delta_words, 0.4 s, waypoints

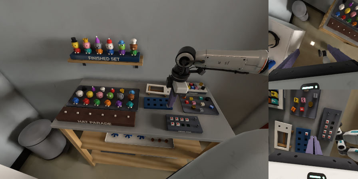R 184 447 383, 0 100 1, -6 1 -100, 3. L -475 206 156, 0 100 0, 88 0 48, 128. Base. Head -29 42. Camera 518, 0 67 74, 100 0 0

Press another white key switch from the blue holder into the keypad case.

R right 47 down 4 near 75 tipnear 1 cw 1 close 3 L right 0 B500500500
